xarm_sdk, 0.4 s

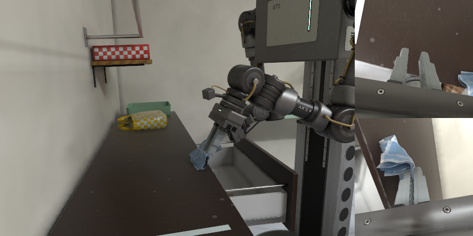R 409 -89 891, 91 -11 -40, 39 -13 91, 3. L 547 115 939, 45 -15 -88, -24 -97 4, 18. Base. Camera 896 662 1162, -42 -89 -20, -90 43 -4
right.set_servo_cartesian([408.7, -88.6, 891.2, 113.9, -4.1, 81.2])
right.set_gripper_position(23)
left.set_servo_cartesian([547.2, 114.7, 939.4, 177.1, -28.0, -12.4])
left.set_gripper_position(142)
base.move(0.0, 0.0, 0.0)

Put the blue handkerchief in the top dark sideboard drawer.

right.set_servo_cartesian([383.7, -135.9, 914.0, 120.8, -5.3, 80.4])
right.set_gripper_position(27)
left.set_servo_cartesian([547.2, 114.4, 939.8, 177.1, -28.0, -12.4])
